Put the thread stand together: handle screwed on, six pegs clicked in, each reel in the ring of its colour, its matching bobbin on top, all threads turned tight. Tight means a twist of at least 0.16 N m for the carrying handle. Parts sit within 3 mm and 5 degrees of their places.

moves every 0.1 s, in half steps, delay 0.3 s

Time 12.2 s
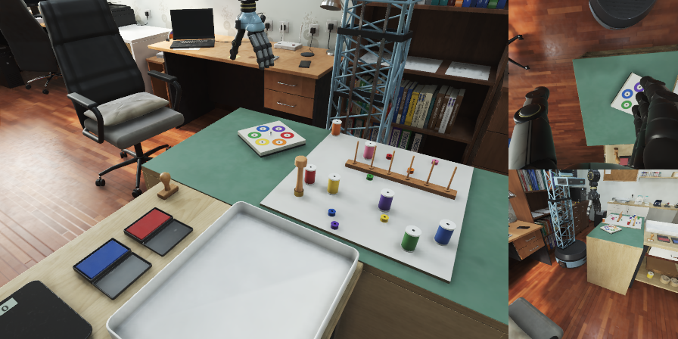C535 R490596585500600500577500436152t500408676i530590678m500590678r470590678e527420610

hold
Ri500503499r500503499
Ri500513494r500513494
Ri500520490r500520490
Ri500528482r500528482
Ri500522485r500522485
Ri500515489r500515489
Ri500507494r500507494
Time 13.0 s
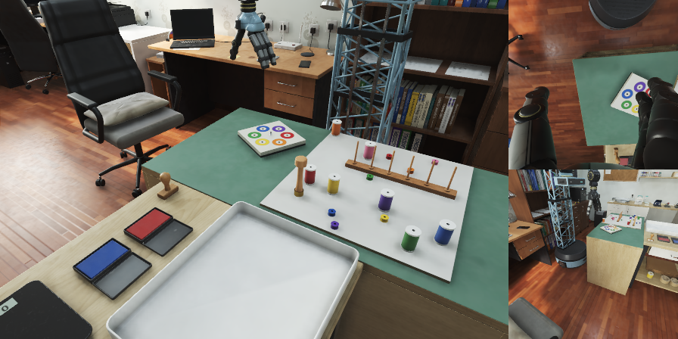C535 R490596585500600500577500436152t500408676i530605671m500590678r470605671e527420610

hold
Ri500501499r500501499
B500500502
Ri500503497r500503497 B500500509
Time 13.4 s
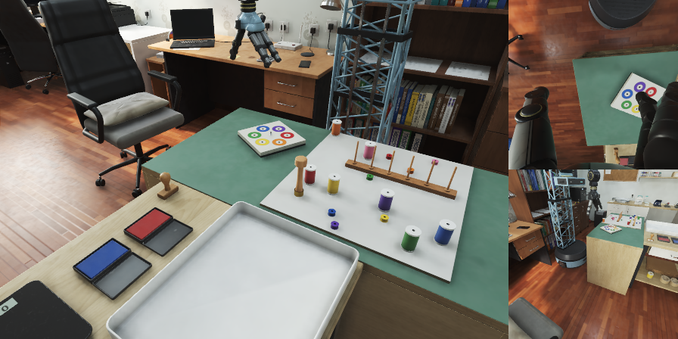C535 R490596585500600500577500436152t500407676i530622660m500590678r470622660e527420610

Ri500504496r500504496 B500500518
B500500527
R502500498 B500500535
B500500543
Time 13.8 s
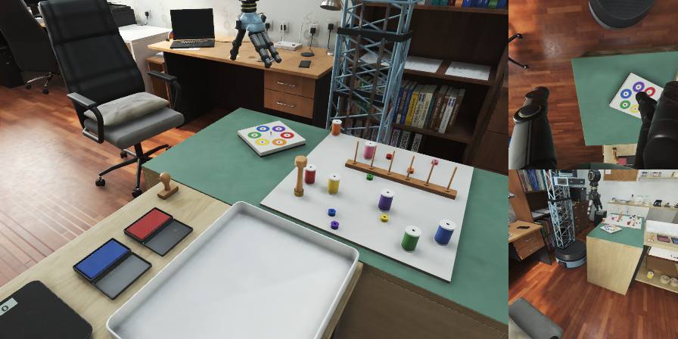C535 R492596582500600500579500438152t500407676i530621660m500590678r470621660e529420608

B500500551
R500500498 B500500558
B500500564
B500500568
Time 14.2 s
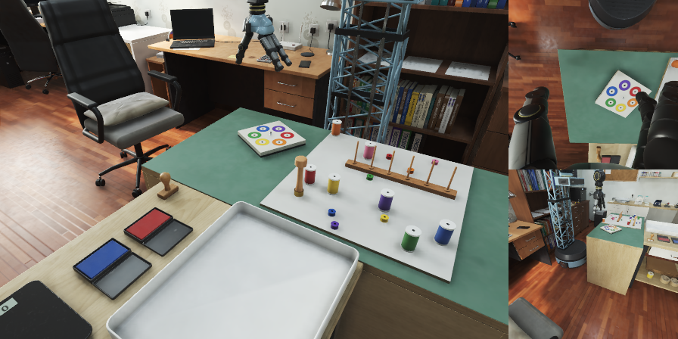C535 R502596566500600500585500448152t500407676i530621660m500590678r470621660e535420597

R502498500 B500500573
B500500576
R502500498 B500500578
B500500579
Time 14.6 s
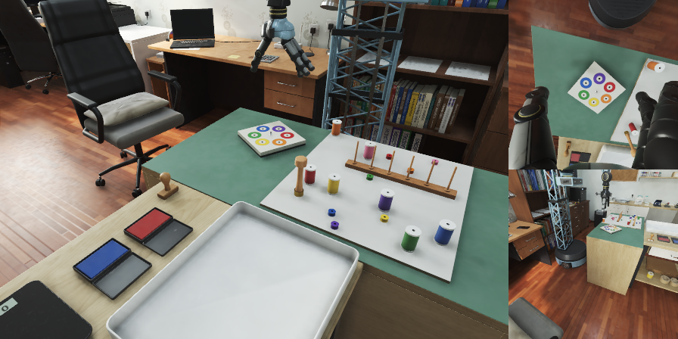C535 R523596543500600500594500466152t500407676i530621660m500590678r470621660e549420580

B500500580
B500500579
B500500577
B500500574
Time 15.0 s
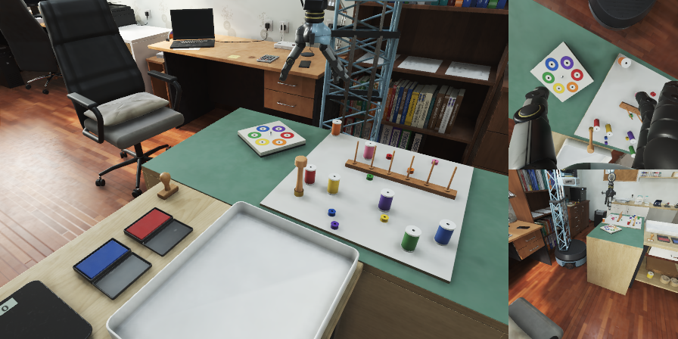C535 R552596523500600500599500489152t500407676i530621660m500590678r470621660e570420565

B500500569
B500500564
B500500559
R498500502 B500500552
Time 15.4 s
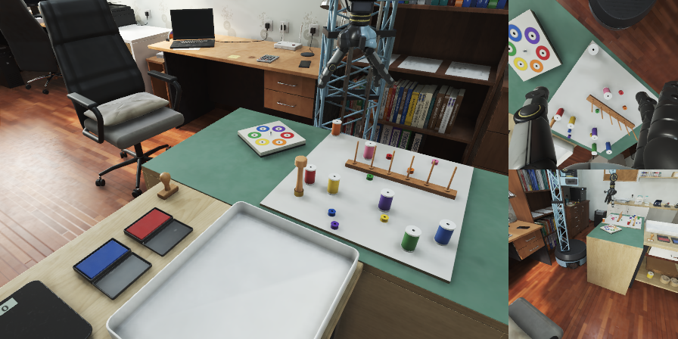C535 R583596511500600500599500511152t500407676i530621660m500590678r470621660e591420555

B500500545
B500500537
B500500529
R498498500 B500500519
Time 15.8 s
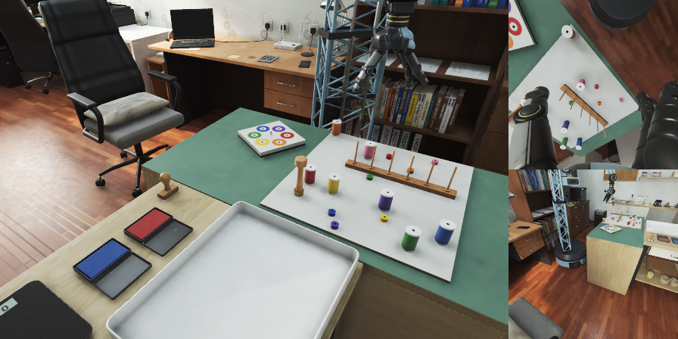C535 R607596506500600500597500526152t500407676i530621660m500590678r470621660e608420552

B500500510
R496500499 B504500503
B514500500
B528500500
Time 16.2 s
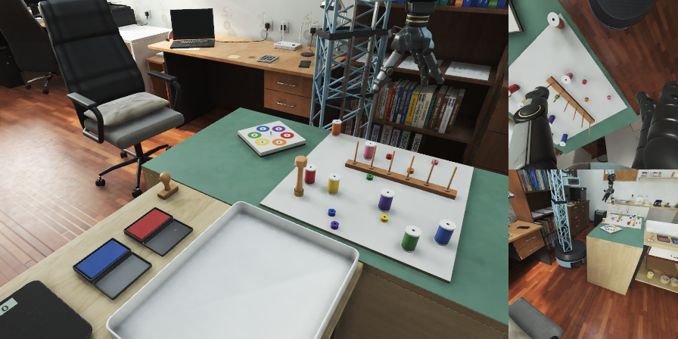C535 R616596506500600500595500532152t500407676i530621660m500590678r470621660e614420551

R503502496 B542500500
B552500500
B558500499
B560500500
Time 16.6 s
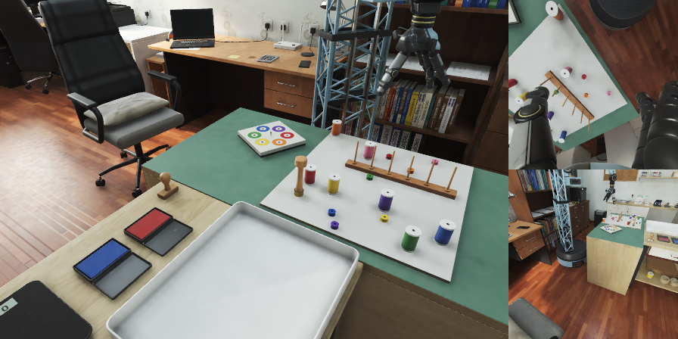C535 R619596496500600499595500532152t500407676i530621660m500590678r470621660e617420541

B557500500
B550500500
B540500500
B526500500
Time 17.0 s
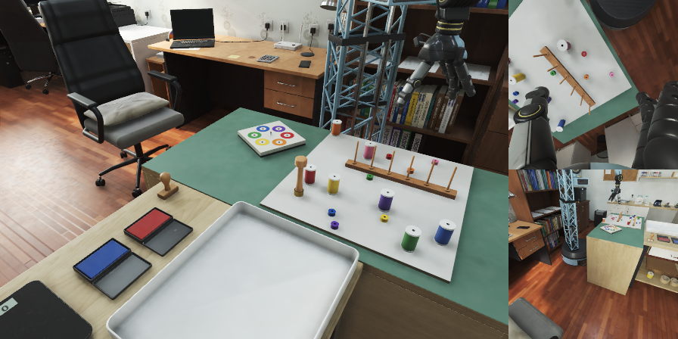C535 R627596472500600500595500532152t500407676i530621660m500590678r470621660e625420518

B511500499
B502500493
B499500481
R498500500 B499500467
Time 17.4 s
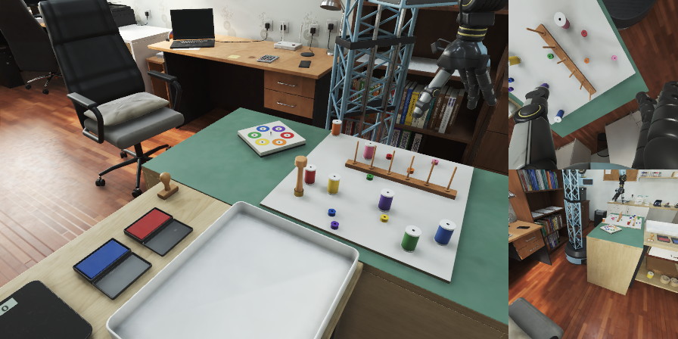C535 R631596460500600500595500532152t500407676i530621660m500590678r470621660e629420506

B500500455
R496500501 B500500446
B499500438
B499500431
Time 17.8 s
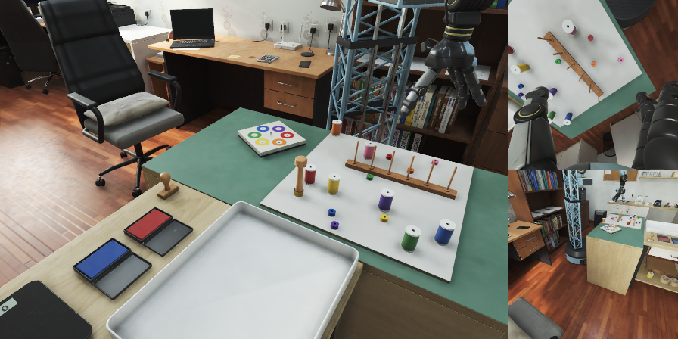C535 R620596462500600500597500526152t500407676i530621660m500590678r470621660e623420507

B500500427
B500500427
B500500429
B500500433
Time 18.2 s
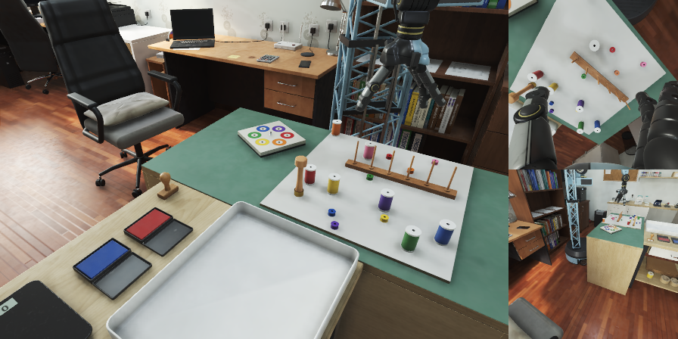C535 R592596468500600500600500507152t500407676i530621660m500590678r470621660e605420512

B500500440
B500500449
B500500460
B500500472
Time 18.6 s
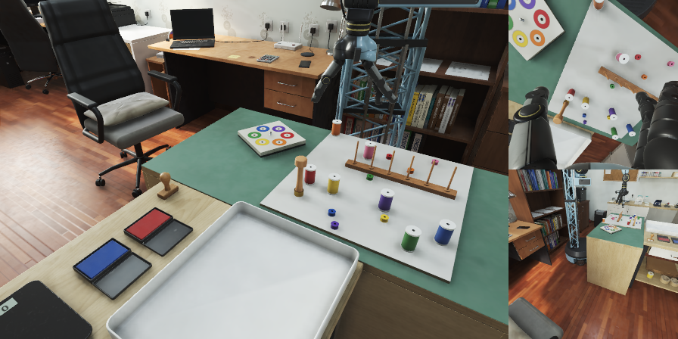C535 R561596482500600500599500485152t500407676i530621660m500590678r470621660e580420523

R502500498 B500500486
hold
hold
hold
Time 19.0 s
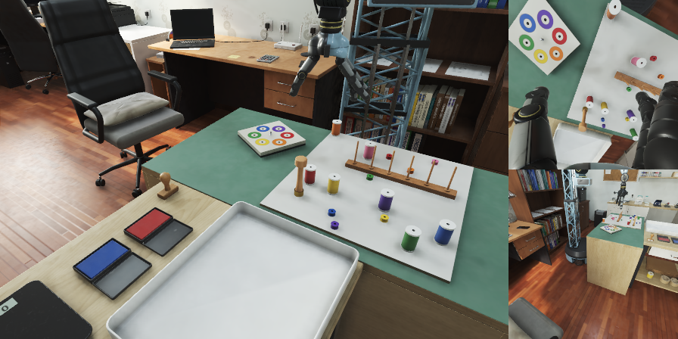C535 R549596490500600500597500476152t500407676i530621660m500590678r470621660e572420529

R500500500
hold
hold
hold
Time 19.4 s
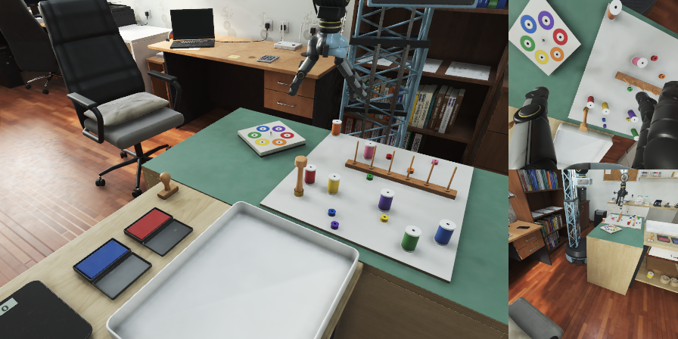C535 R550596489500600500597500476152t500407676i530621660m500590678r470621660e572420529

hold
R500496498t500502500i500503497m500498500r500503497
R499492496t500505500m500495500
R495490491t500509500m500492500
R493492484500498500500t500510500i500504496m500490500r500504496
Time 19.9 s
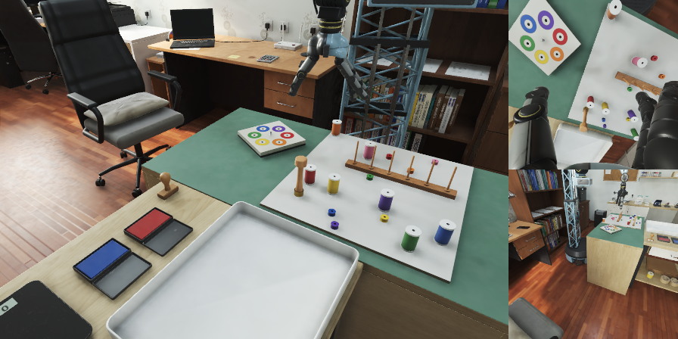C535 R550596489500600500597500476152t500408676i530621660m500590678r470621660e573420529

R490494476500494500500t500510500m500490500
R487498467500490500500t500509499m500489499
R485502459500484500500t500507499m500490499
R482506452500478500500t500506499m500490499
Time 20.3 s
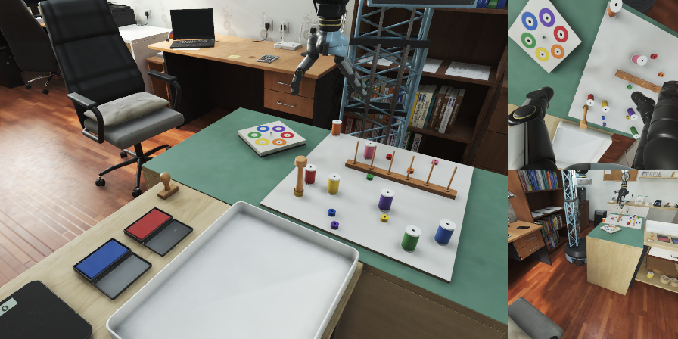C535 R549594487500600500597500477139t500417676i530620661m500580679r470620661e573420529

R480510450500474500500t500506500m500490500
R478510450500472500500t500507500m500489500
R481512448500470500500t500508500m500488500
R479512448498468500500t500509500m500488500
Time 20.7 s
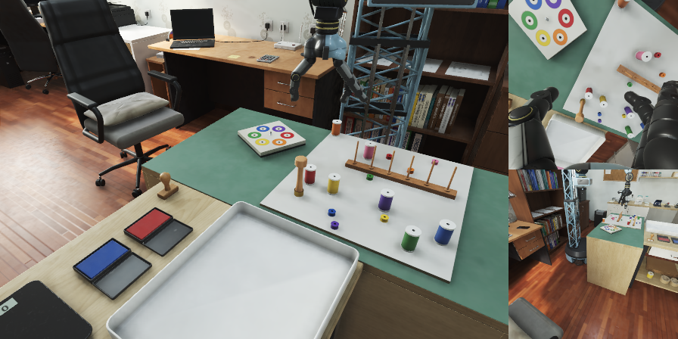C535 R545595476500600500600500493116t500427676i530620661m500566678r470620661e570425526

R481514448498466500500t500509500m500488500
R478514450500466500500t500509500m500488500
R479516446500464502500t500509500m500495500
R477516443498464502500t500509500m500495500
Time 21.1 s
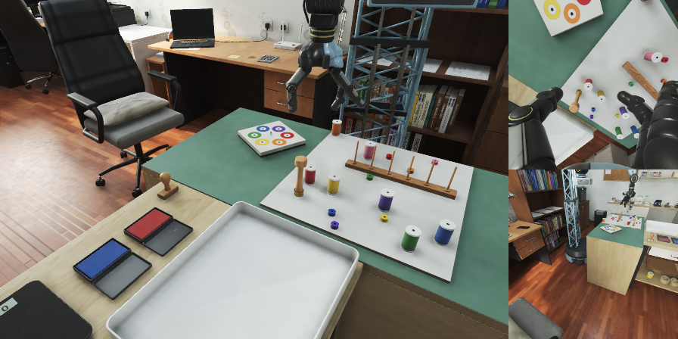C535 R540598465500600500599499517093t500435676i530620661m500552678r470620661e564432524

R479516444498464500500t500509500m500496500
R479518448500466500500t500509500e483544483
R480520450500470500500t500510500m500498500e487544480
R482518450498476502500t500502500i500504496m500495500r500504496
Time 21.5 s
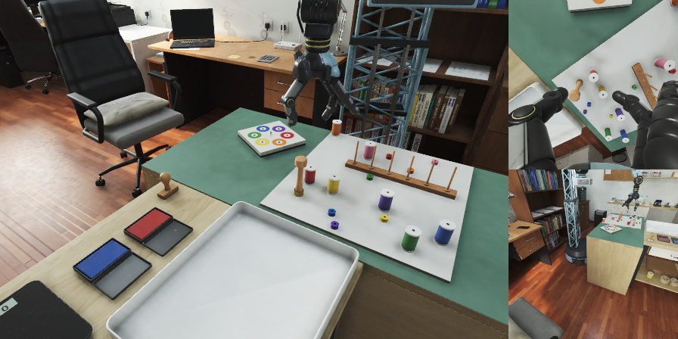C535 R536601455500600500592500539078t500444676i530620661m500545678r470620661e560438522

R483516456498480502500t500509499i500502498m500483497r500502498
R484516463498484500500t500502500i500505496m500501500r500505496
R487518467500488500500t500503499m500501500
R490518474500492502500t500501500i500505496m500509501r500505496
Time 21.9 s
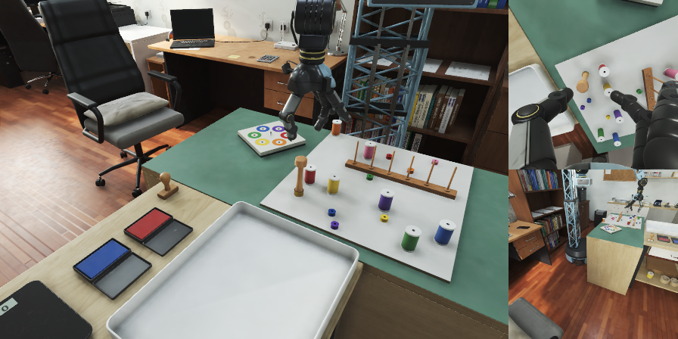C535 R532605443500600500581500559062t500452676i530619662m500537677r470619662e556450517

R495518483i500504496m500505501r500504496
R495516491
R499514496498500500500
R500512498i500501499r500501499
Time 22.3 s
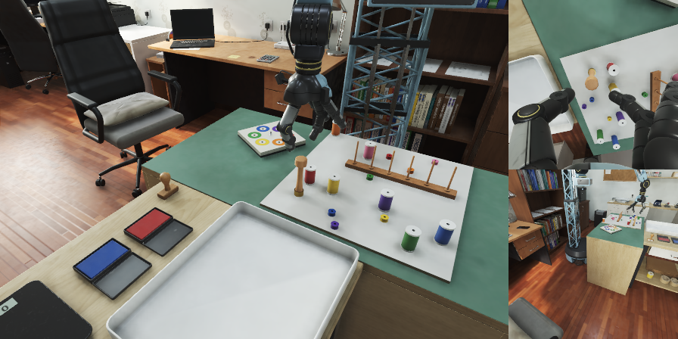C535 R530608438500600501577499564061t500455675i530623659m500539677r470623659e555456515

R500510500
R500510502
hold
hold
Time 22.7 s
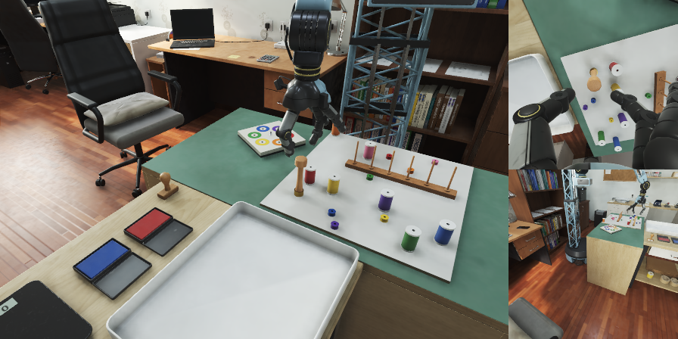C535 R529612437500600500577500564063t500455676i530625657m500542678r470625657e554459514

hold
hold
hold
hold
hold
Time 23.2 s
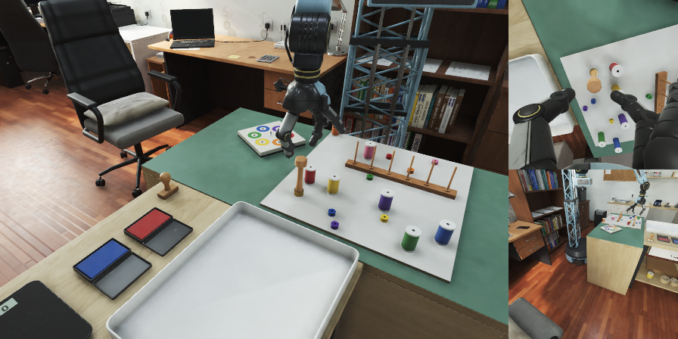C535 R529612437500600500577500564063t500455676i530625657m500542678r470625657e554460514

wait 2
R502514500t500503500m500496500
R504532501t500507500m500493500
R504546501t500510500m500490500
R502550500t500512500m500488500
R500540500t500512500m500488500
R502526502t500512500m500489500
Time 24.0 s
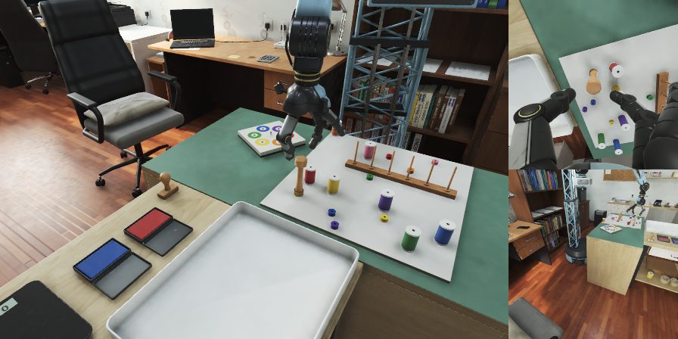C535 R530617437500600500577500564056t500459676i530625657m500538678r470625657e553464512

R500510500t500505500m500495500
Rt500505500m500496500
Rt500507498i500497503m500486495r500497503
Rt500515494i500493506m500473489r500493506
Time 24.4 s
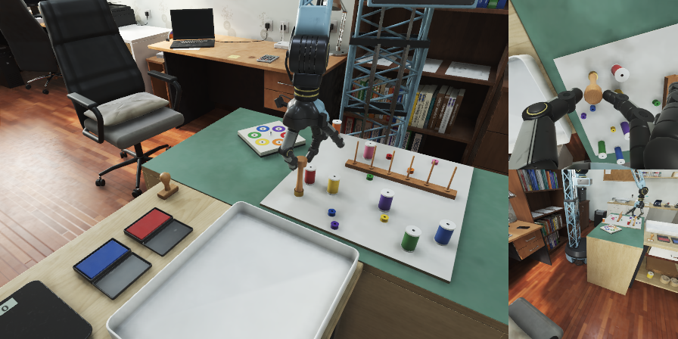C535 R530624437500600500577500564031t500472676i530625657m500525679r470625657e553468511

Rt500521492i500493506m500465484r500493506
Rt500520492i500492506m500468486r500492506
Ri500492506m500468486r500492506
Ri500492506r500492506
